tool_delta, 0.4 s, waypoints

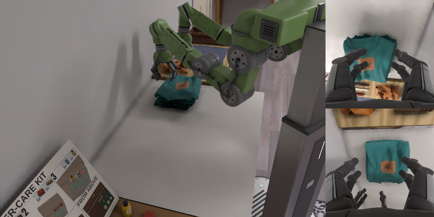R 62 710 1493, -11 99 0, 95 11 -30, 98, tips 18 -57 147, 18 57 147, -18 57 146, -18 -57 147. L -25 740 1347, 7 100 -2, -95 7 30, 60, tips 18 38 147, 18 -38 146, -18 -38 146, -18 38 147. Base. Camera 916, -3 57 82, 100 5 0

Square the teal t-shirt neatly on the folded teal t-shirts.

R500500500501500500501t500500500i500500500m500500500r500500500 L497509509499498500496t500498500i500502500m500501500r500498500 B500500500
